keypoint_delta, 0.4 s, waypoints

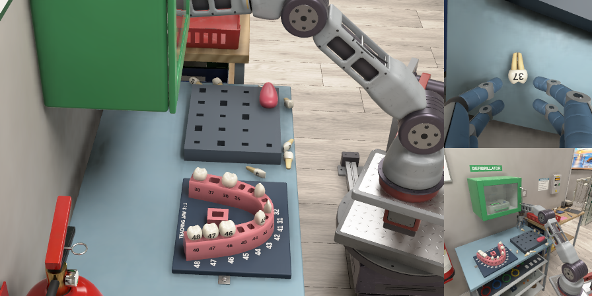R -171 1052 1633, -5 100 -2, 28 0 -96, 43, tips 18 -29 147, 18 30 147, -18 30 146, -18 -29 146. Base. Camera 1100, 2 60 80, 100 -3 0

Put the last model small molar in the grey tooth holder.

R500523500503501488497501511t500506500i500494500m500492500r500508500 B501500500
